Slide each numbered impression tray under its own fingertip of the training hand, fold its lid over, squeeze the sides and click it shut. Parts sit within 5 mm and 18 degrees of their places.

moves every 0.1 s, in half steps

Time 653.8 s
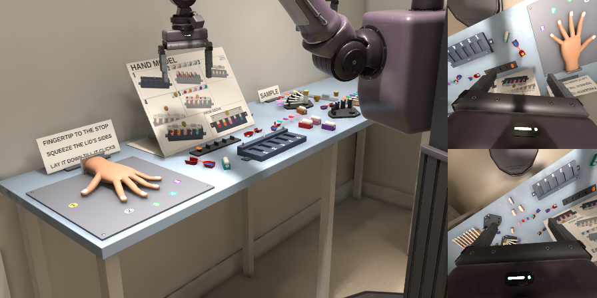C521 R568541619500600500408500462110e647475577 L472564556500600500408500462110e519489496

R504498498 L504498498
R514506496500506500500
R532520495500514500500
R554534492500524500500
R570546490500534500500
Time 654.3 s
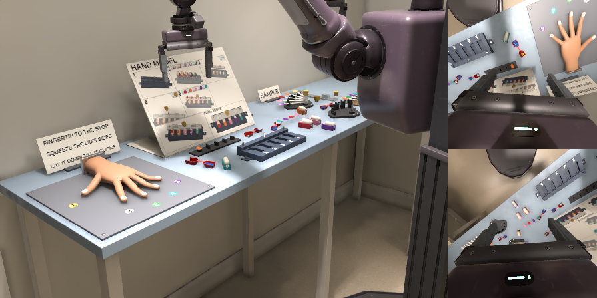C521 R576547618501600500403501475110e652474578 L472564556500600500408500462110e519489496

R578552485500538502500
R582556485500540502500e572506546 L502498500
R586558485500542500500e572518566
R586558487500542498500e573530576
R584558487500542498500e573542578
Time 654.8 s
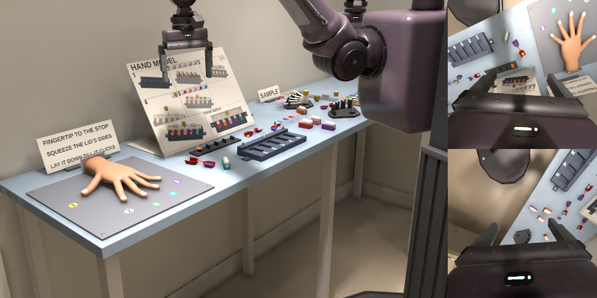C521 R599563614500600500401500515110e674477592 L472564556500600500408500462110e519489496

R584558485500542500500e573552576
R580554485500540500500e566556566
R572546488500534500500e557546542
R556536490500526498500
R540526491500520498500
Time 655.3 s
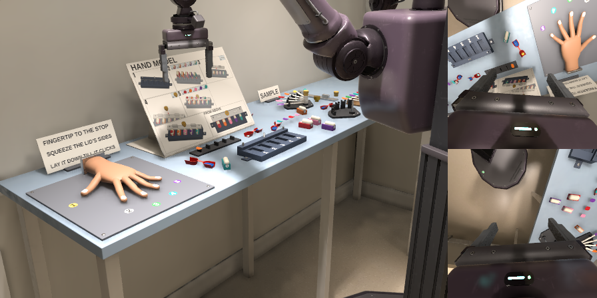C521 R617576611500600500411500546110e692489606 L473564556500600500408500462110e519489496

R522514495500512500500
R510504498
hold
hold
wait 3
R504498498
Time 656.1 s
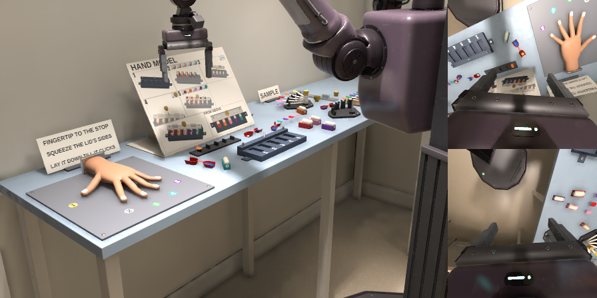C521 R619577611500600500413500549110e694491606 L472564556500600500408500462110e519489496

hold
hold
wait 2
L504500498502502500500
L504502496504502498500
L506506494506504494500
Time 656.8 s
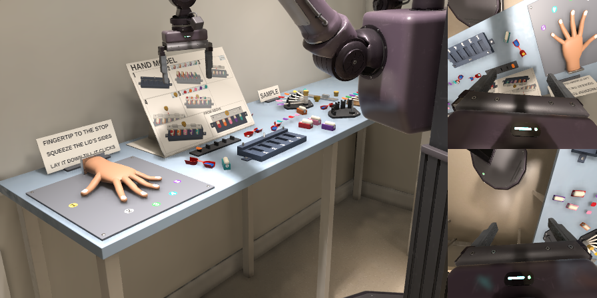C521 R619577611500600500413500549110e695491606 L473565555502600502407502463110e519490495

L506508494510506492500
L508512494512508490500
L510516494514512490500
L514520498516514487500e481536473
L518522501520516485500e477544471
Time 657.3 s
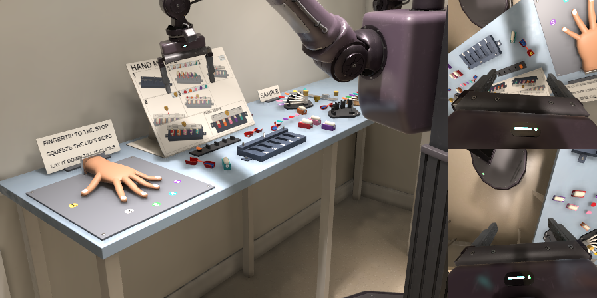C521 R619577611500600500413500549110e695491606 L475570555514598514405517475110e516496488

L520524505523518483500e477546469
L524526511525522483500e475550471
L531528519527526483500e473558475
L537528527531530483500e471564479
L543528535533534483500e469568485
